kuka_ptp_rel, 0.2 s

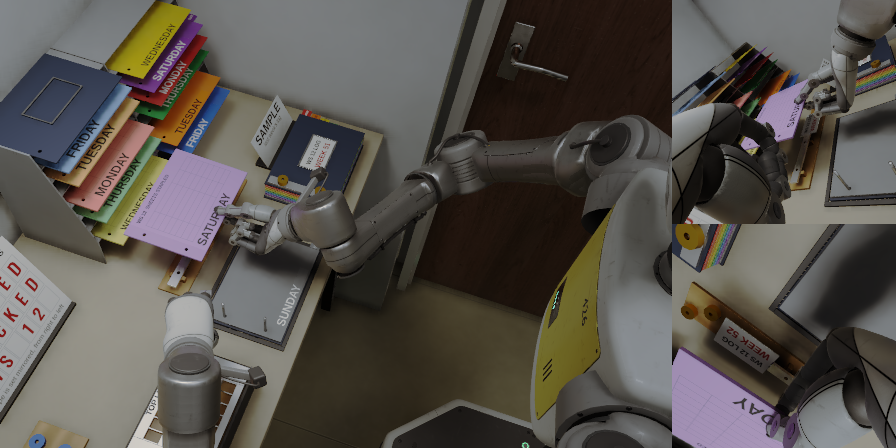R joints 31 32 -54 109 -2 -76 -112, 693 -151 119, 100 0 -3, -3 0 -100, 0, tips 17 43 133, 18 56 135, 7 49 68, -11 47 60. L joints 82 62 -109 106 -12 -1 98, 618 89 161, 13 -23 -96, -49 83 -27, 0, tips 25 -65 95, 24 -59 110, 6 -43 69, -11 -41 63. Torso joints 776. Base. Camera 346 483 1128, 12 -56 -82, -95 -31 8

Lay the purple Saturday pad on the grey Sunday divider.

R: PTP_REL {A1 -2.98, A2 -0.70, A3 -2.37, A4 5.79, A5 -4.24, A6 -5.78, A7 0.71}
R: GRIP(0.1)
L: PTP_REL {A1 -0.31, A2 -0.11, A3 0.16, A4 -0.17, A5 -0.07, A6 -0.01, A7 -0.10}
L: SET_thumb({thumb_x 0.0, thumb_y 0.2, thumb_z -3.0})
SET_torso({t1 1.8})
